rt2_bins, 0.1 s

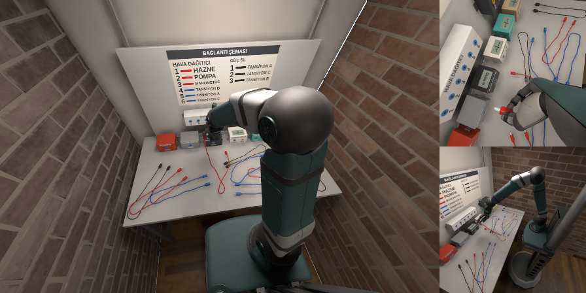R 559 174 257, 50 64 -58, -5 -65 -76, 1, tips 19 35 124, 18 58 125, 7 45 63. Base. Head -7 50. Camera 16 164 811, 64 -8 -77, -12 -99 0

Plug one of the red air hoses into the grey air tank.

0 131 140 113 129 131 127 255 128 128 128 128 128 128 128 128 128 128 128 128 128 128
